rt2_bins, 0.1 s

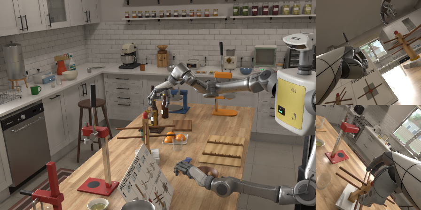R 704 -362 378, 12 -3 -99, 98 -16 12, 70, tips 12 8 134, 25 94 135, 7 94 136, -11 44 71. L 689 1 114, 53 -63 -57, -45 36 -82, 0, tips 27 -88 110, 25 -98 118, 5 -91 120, -14 -84 114. Base. Camera 1094 1339 942, -21 -93 -31, -97 23 -4

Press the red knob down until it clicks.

1 128 128 128 128 128 128 85 128 128 128 128 128 128 128 128 128 128 128 128 128 128 128 128 128 128 255 128 128 128 128 128 128 128 128 128 128 128 128 128 128 128
